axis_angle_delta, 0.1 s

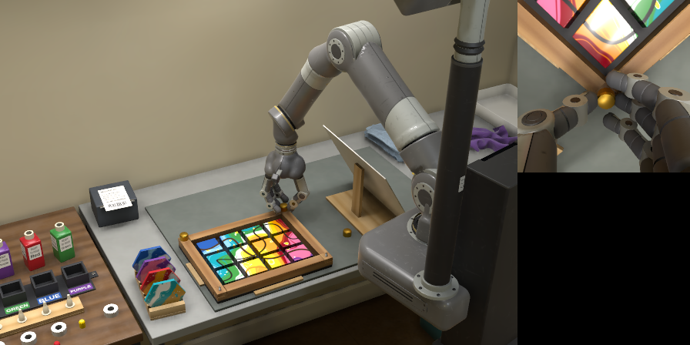R 643 -48 67, 0 0 -100, 87 49 0, 19, tips 0 -19 175, 30 11 176, 0 23 179, -30 11 176. Base. Camera -825 1214 1363, 67 -53 -52, -63 -78 -1

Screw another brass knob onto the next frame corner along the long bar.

position: 0.0 0.2 0.0; rotation: 0.00 0.00 -1.00 28.1; gripper: 0.4; thumb: 0.0 0.9 -0.3; index: 0.0 0.2 0.0; middle: 0.0 -1.1 -0.3; ring: 0.0 0.2 0.1
base: 0.0 0.0 0.0
